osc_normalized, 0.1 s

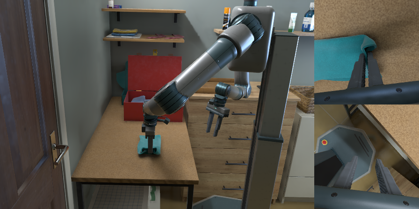R 172 -13 869, 14 8 -99, 76 -64 6, 44. L 484 182 813, 3 -14 -99, -20 97 -14, 7. Base. Camera 167 1453 1548, 21 -92 -34, -97 -23 2

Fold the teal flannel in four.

[0.000, 0.000, 0.000, 0.000, 0.000, 0.000, 0.31, 0.003, -0.041, 0.049, 0.031, 0.005, -0.001, 0.92, 0.000, 0.000, 0.000]
